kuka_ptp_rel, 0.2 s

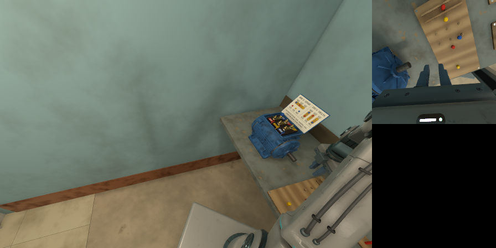R joints 19 28 -12 109 8 43 38, 480 -228 153, 0 0 -100, -96 -29 0, 21. Torso joints 546. Base. Camera -3 181 750, 64 26 -73, 38 -92 0

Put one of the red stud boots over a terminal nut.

PTP_REL {A1 4.45, A2 1.83, A3 1.06, A4 4.34, A5 1.04, A6 -6.17, A7 -6.41}
